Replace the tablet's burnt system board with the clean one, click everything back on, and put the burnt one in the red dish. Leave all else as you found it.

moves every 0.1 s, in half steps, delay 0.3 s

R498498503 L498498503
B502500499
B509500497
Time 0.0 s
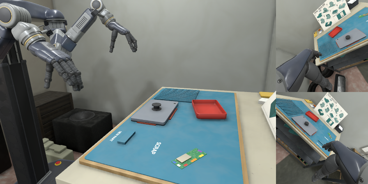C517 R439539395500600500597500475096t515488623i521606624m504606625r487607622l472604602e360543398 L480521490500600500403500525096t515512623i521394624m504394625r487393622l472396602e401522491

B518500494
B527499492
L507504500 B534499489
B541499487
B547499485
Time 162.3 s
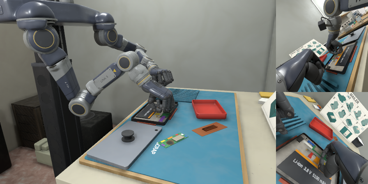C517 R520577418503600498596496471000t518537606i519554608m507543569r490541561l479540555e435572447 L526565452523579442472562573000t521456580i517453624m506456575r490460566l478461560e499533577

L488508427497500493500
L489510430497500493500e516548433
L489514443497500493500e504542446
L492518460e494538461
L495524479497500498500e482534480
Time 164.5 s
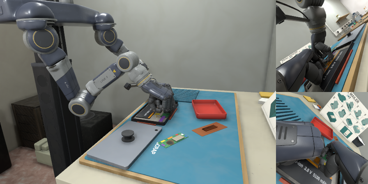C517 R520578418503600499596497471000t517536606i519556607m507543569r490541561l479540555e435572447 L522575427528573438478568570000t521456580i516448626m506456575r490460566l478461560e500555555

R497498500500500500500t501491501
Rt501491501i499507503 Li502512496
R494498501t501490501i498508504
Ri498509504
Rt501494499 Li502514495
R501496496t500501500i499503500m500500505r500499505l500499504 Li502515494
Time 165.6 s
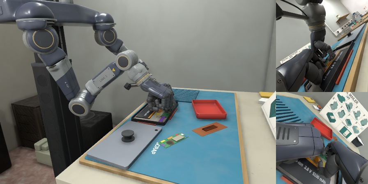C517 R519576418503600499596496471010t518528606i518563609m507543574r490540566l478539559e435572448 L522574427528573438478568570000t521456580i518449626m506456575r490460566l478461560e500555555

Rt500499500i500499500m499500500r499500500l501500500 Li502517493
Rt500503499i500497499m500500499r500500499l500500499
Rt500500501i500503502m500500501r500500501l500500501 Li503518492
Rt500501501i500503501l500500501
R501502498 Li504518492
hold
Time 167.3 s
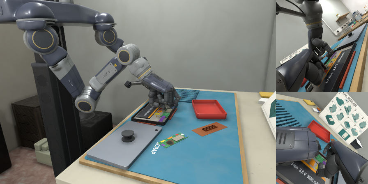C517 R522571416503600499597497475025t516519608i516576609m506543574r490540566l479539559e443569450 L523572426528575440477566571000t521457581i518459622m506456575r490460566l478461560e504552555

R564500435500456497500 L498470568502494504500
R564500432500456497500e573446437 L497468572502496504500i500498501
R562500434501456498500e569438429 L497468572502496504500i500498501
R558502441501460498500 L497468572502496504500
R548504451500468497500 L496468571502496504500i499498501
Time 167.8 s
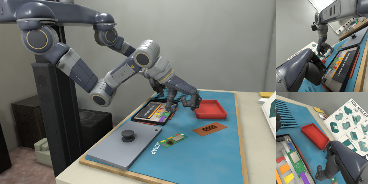C517 R537569401503600500599497511033t516514610i515580611m506543574r490540566l479539560e463559439 L523563441528576442472565571000t521457580i518456623m506456575r490460566l478461560e503541568

R532512466498478499500 L497470562502496504500i499498501
R514526483498488499500 L498476550502496504500
R506528495 L497486532
L498494513
hold
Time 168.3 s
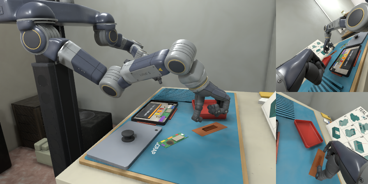C517 R552571386502600502590497543033t515514610i515580611m506543574r490540566l479539560e476544421 L523555461528578444467562571000t521456580i517453624m506456575r490460566l478461560e492524586

R497500500
hold
hold
hold
R494498501
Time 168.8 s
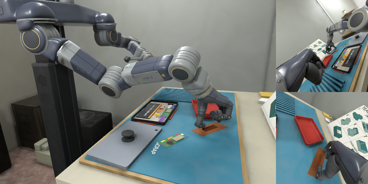C517 R553574385503600501590497544033t515514610i515580611m506543574r490540566l479539560e476544420 L523553465527579445466562571000t521456580i517452624m506456575r490460566l478461560e489519589

hold
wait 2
R496506499500498500500
R496514499
R496516499
R496512499
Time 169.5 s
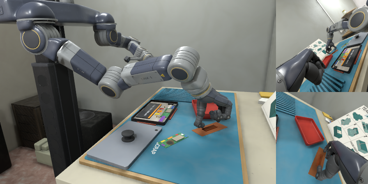C517 R552574385503600501589497545033t515514610i515580611m506543574r490540566l479539560e476545420 L523553465527579445466562571000t521456580i517452624m506456575r490460566l478461560e489519589

hold
R498502499t500499500
hold
hold
R498504499t501504498i501496497
R497506500t501505498
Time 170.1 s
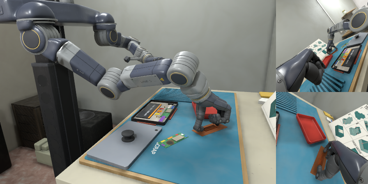C517 R552577385503600501589497545033t515514609i515580611m506543574r490540566l479539560e475546420 L523553465527579445466562571000t521456580i517452624m506456575r490460566l478461560e489519589

Rt501505498i501496498
R497500500i500502500
R497492500t500503499i501496499
R498482499t500504499i501494498m500500499r500500498l500500499
R498470499m500500498l500501498
R498468499t500505499m500500497r500500497
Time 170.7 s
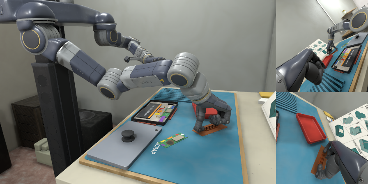C517 R552578385503600501589497545028t516517607i516577608m506543574r490540566l479539560e475546420 L523553465527579445466562571000t521456580i517452624m506456575r490460566l478461560e489519589

R497480500i501493499m500500497l501501498
Rt500506498i501493498r500501498l501500498
Rt500507498i501492498m500501498r500501498
hold
R497496500500498500500t499508498i501490497m500500498r500501498l500500499
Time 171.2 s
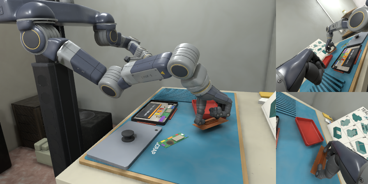C517 R552572385503600501589497545027t517518607i516577608m506543571r490540563l478540557e476544420 L523553465527579445466562571000t521456580i517452624m506456575r490460566l478461560e489519589

R493488507500494500500
R483480517501490498500t500510498i502489497l500501499
R466484537501480498500
R450494555500468500500t500511497i502488496m500501499r500500499l500500499e489518529
R438500569499460502500
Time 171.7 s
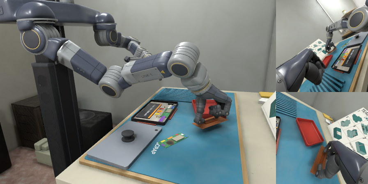C517 R552571386503600501588497547027t517518607i516577608m506544568r490541561l479540555e476544420 L523553465527579445466562571000t521456580i517452624m506456575r490460566l478461560e489519589

R432500577502456501500t500513496i502487496m500500498r500500499l500500499
R431500578502454501500
R433498572500456500500t500514496i502485495r499501499l500501499
R450496553500468500500e464540479
R466500537502478501500t500515495i502484494m500501499r500501498l500500499e458544442
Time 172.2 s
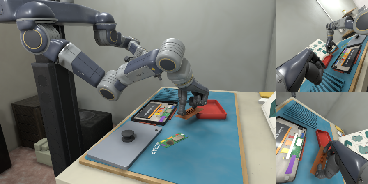C517 R538569402503600502570496572027t517518607i516577608m506544567r490541559l478540554e472550427 L523553465527579445466562571000t521456580i517452624m506456575r490460566l478461560e489519589

R471504531503482502500e464532447
R473504527503484502500t500516494i503483493m500501498l501500499e470522459
R478512521502488501500e474518471
R484520515500492500500t500517494i503481493l500501499e479514488
R491516509
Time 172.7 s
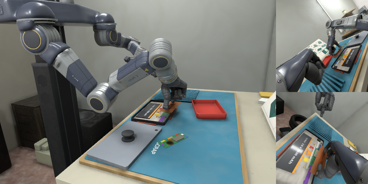C517 R526569416502600503546497589027t517519607i516577608m506545565r490543558l478541553e462560422 L523553465527579445466562571000t521456580i517452624m506456575r490460566l478461560e489519589

R496506502502498501500
Rt499518493i503481492m500500499r499501499l500500499
hold
hold
hold
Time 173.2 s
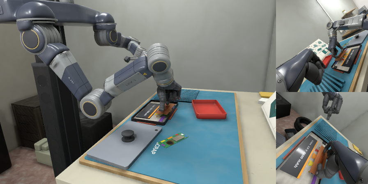C517 R523573420501600503540497592027t518519607i516577608m507545564r490543557l478542552e457564419 L523553465527579445466562571000t521456580i517452624m506456575r490460566l478461560e489519589

R497506498500498500500
R497514498500496500500
R497514498501496498500
R498510499
R498512499
R497518500
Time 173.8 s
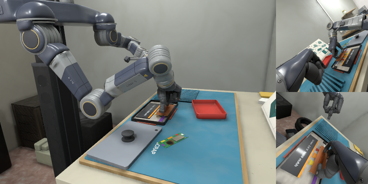C517 R523574420501600503538497592027t518519608i516577608m507545563r489543556l478542551e457564419 L523553465527579445466562571000t521456580i517452624m506456575r490460566l478461560e489519589

R497526500
R497532500499500502500
R497532500t500517496
hold
hold
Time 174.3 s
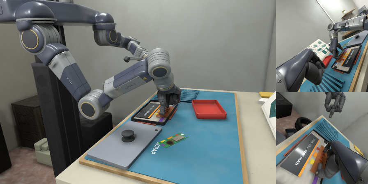C517 R523576420503600504538495592027t518520606i516579608m507545563r489543556l478542551e456564418 L522553465527579445466562571000t521456580i517452624m506456575r490460566l478461560e489519589

R497520500t500513498i502484496
R497510500t500504499i501494499
R497502500t500499500i500501502
R497492500t499498500i499502504
R497484500t499497502i499504506
R497476500t499496504i499502503m500499502r500499501l500499501 L494498501500500500500
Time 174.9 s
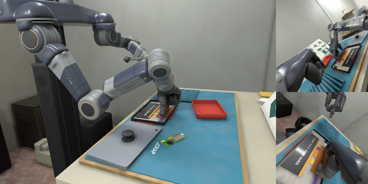C517 R523576420502600503538496593028t518519606i516578607m507545563r489543556l478542551e456564418 L523553465527579445466562571000t521456580i517452624m506456575r490460566l478461560e489519589

R497470500t499496504i500500499m500499505r500499502
R497468500t498497502i500499498m500498507r500499503l501498505e509490484
R497480500i500500499m500499507r500498507l501499503e504494484
Rt499499500m500500506l501499506
Rr500500503
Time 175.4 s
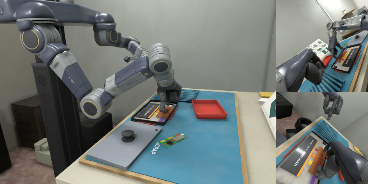C517 R523572420502600503538497593033t517515609i515581612m507544565r490543557l478541552e458563418 L523553465527579445466562571000t521456580i517452624m506456575r490460566l478461560e489519589

Rr500500502l501500504 L498498499
Rm500500501r500500502l500500501
Rt500498504i500503505m499500505
Rt501491510i502511511m499504522
Rt501483513i503519513m498527543
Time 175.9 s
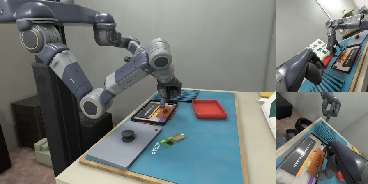C517 R523569420501600503538497593034t515513610i515581611m507543573r490541564l479539559e459562416 L523553465527579445466562571000t521456580i517452624m506456575r490460566l478461560e489519589

Rt500479509i505519507m500552544l501500500
Rt499484503i506508503m500555527l501500501
Ri506504500m502535507
Rm501517500r500499500
hold
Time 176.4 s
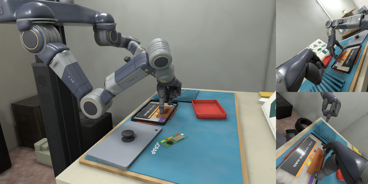C517 R523569420501600503538497593084t516493624i519603624m505580623r490541566l478539559e459562416 L523553465527579445466561571000t521456580i517452624m506456575r490460566l478461560e489519589

R498496499t500503501i500496501m501495500
R498476496500502500500t500511501i500488501m500489500e502492474
R491460491500506500500i500489500m500489500e499490457
R479464475500524500500t500512500i500493499m500488500e487502466
R467478457500542500500t500511500i500492499m500488500e472516480
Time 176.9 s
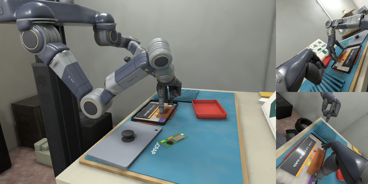C517 R523568420501600503538497592096t515490624i524601626m506602626r490540566l479539560e459562416 L523553465527579445466562571000t521456580i517452624m506456575r490460566l478461560e489519589

R459490444502552501500t500513500i500488500m500488500e456522476
R457496440500556503500t500513500i500488500m500489500e446524469
R456498438499556502500t500504500i500495500m500495500e450524481
R456500438499558502500t500503500i500496500m500496500
R457500440499558502500t500499500i500499500m500499500
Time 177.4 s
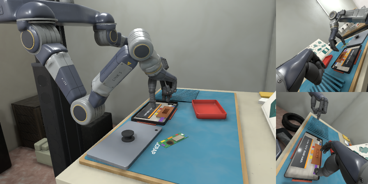C517 R516562409502600503567497574058t515510624i524583625m506583626r490540566l479539560e453564407 L523553465527579445466562571000t521456580i517452624m506456575r490460566l478461560e489519589

R457500440499558502500t500508500i500495500m500495499r500500499l500500499
R457498437499558502500t500502500i500499500m500499500r500501500l501500500
R457498437499558502500t500508499i500495499m500496499l500500499
R456500438499558502500t500499500i500501500m500502500r500500501l500500501
R457500440499556502500
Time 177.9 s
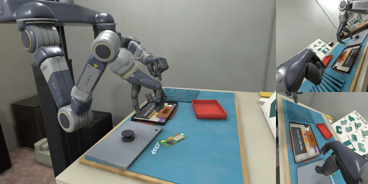C517 R504562392501600501596498527045t515517625i524577625m506576625r490540565l479539559e441570406 L523553465527579445466562571000t521456580i517452624m506456575r490460566l478461560e489519589

R459500441499554502500
R461500447499550502500
R471506462499536502500
R484512478499520502500
R491510491499510502500
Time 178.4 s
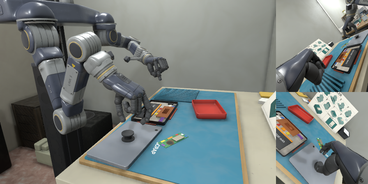C517 R492562375501600500596500473045t515517625i524577625m506577625r490540566l478539560e435573408 L523553465527579445466561571000t521456580i517452624m506456575r490460566l478461560e489519589

hold
hold
hold
hold
R500500500
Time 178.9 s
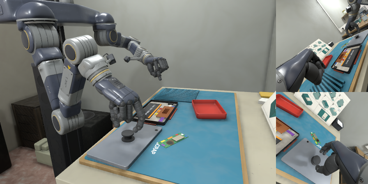C517 R489564371500600500591500459045t515517625i524577625m506577625r490540566l478539560e433574410 L523553465527579445466561571000t521456580i517452624m506456575r490460566l478461560e489519589

R502500501
hold
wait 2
R496506502501508498500
R495516504501516498500
R496522505500514500500
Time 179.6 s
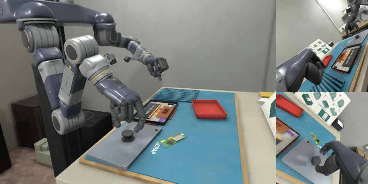C517 R490564371500600500591500459045t515517625i524577625m506577625r490540566l478539560e433574410 L523553465527579445466561571000t521456580i517452624m506456575r490460566l478461560e489519589

R498524503
R497524500
R497522500
R497512500
hold
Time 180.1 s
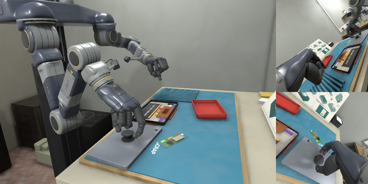C517 R489570372500600500587500451045t515517625i524577625m506577625r490540566l478539560e428576415 L523553465527579445466561571000t521456580i517452624m506456575r490460566l478461560e489519589

hold
Rt500505500i500496500m500496500
Ri500495500m500495500
Rt500505500i500495500
Rt500505500i500495500m500495500
Ri500495500m500495500
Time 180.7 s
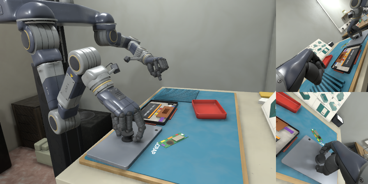C517 R489571372500600500587500451041t515519625i524575625m506575625r490540566l478539560e427577416 L523553465527579445466561571000t521456580i517452624m506456575r490460566l478461560e489519589

Rt500504500i500495500m500495500
Rt500505500i500495500m500495500
Rt500505500i500495500m500495500
Rt499500500i500499500m500495500
Rt500503499i500498499m500499500l500500499
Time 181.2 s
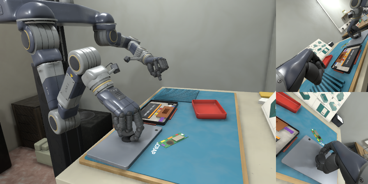C517 R489571372500600500587500451027t515525625i524567626m506567625r490540566l478539560e427577416 L523553465527579445466561571000t521456580i517452624m506456575r490460566l478461560e489519589

Rt500510498i499496499m500498499r500500499
Rt501518495i499493498m500496498r500500497l501500497
Rt501520494i499491498m500493497
Rt501517495r500500497l501501497
R498498499i499490497m500492497r500500497l501501497
R498488499r500500497
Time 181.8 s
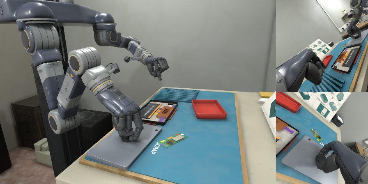C517 R489571372500600500587500451022t515528624i524565625m506565625r490540565l478539559e427577416 L523553465527579445466561571000t521456580i517452624m506456575r490460566l478461560e489519589

R499474502r500500497l500500498
R503466510
R509466521r500501497l500500498
R520480541500498500500
R528494560500496500500
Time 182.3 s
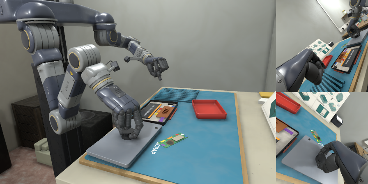C517 R489569372500600500587500451021t516529624i524565625m507564625r490540560l479540555e429576414 L523553465527579445466561571000t521456580i517452624m506456575r490460566l478461560e489519589

R535500575500496500500r500501498l500501498
R539500582500496500500
R541500586500496500500
R541500586501496498500t502516495r499502499l500501500
R541500586501496498500
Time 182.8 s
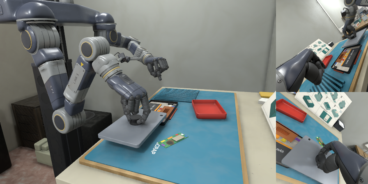C517 R496564385500600500588500453021t515529624i524565625m507564625r490541557l479540552e432575415 L523553465527579445466561571000t521456580i517452624m506456575r490460566l478461560e489519589

R540500585500494500500
R539500582
R537500576501496498500
R526502556
R516504536
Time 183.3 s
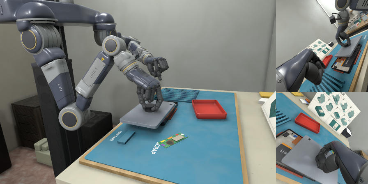C517 R508564409500600500590500457021t516529624i524565625m507564625r490543556l478542551e437574418 L523553465527579445466561571000t521456580i517452624m506456575r490460566l478461560e489519589

R505502516
R500500503500498500500
hold
hold
hold
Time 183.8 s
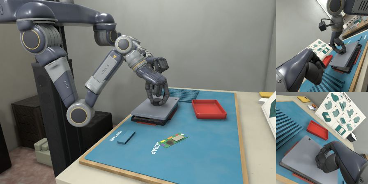C517 R515565423500600500591500459021t516529624i524565625m507564625r489543556l478542551e442573420 L523553465527579445466562571000t521456580i517452624m506456575r490460566l478461560e489519589

hold
R496500499
R494500498
hold
hold
R498498499
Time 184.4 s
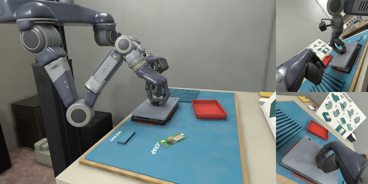C517 R515566423500600500591500459021t516529624i524565625m507564625r489543556l478542551e442573420 L523553465527579445466562571000t521456580i517452624m506456575r490460566l478461560e489519589

hold
R498502499503500500500
R498510499509502501500
R500512500508502503500
R499508504
R499504509
R497502510
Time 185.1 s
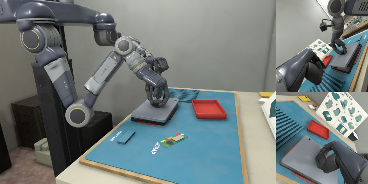C517 R515567423499600504591502459021t516529624i524565625m507564625r489543556l478542551e441573420 L523553465527579445466562571000t521456580i517452624m506456575r490460566l478461560e489519589

R493502510
R493502510500498497500
R494502508498498496500
R494504508495500496500
R494504505495500496500
